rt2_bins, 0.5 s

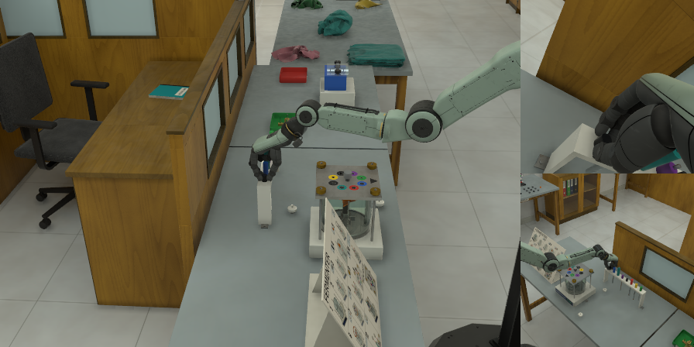R 665 -505 171, 6 -4 -100, 79 -61 7, 9, tips 20 41 149, 30 69 150, 8 69 150, -13 49 73. Base. Camera 1325 1107 1151, -32 -81 -49, -92 39 -3

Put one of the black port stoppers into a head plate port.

0 124 133 179 128 128 128 255 128 128 128 128 128 128 128 128 128 128 129 126 128 128 128
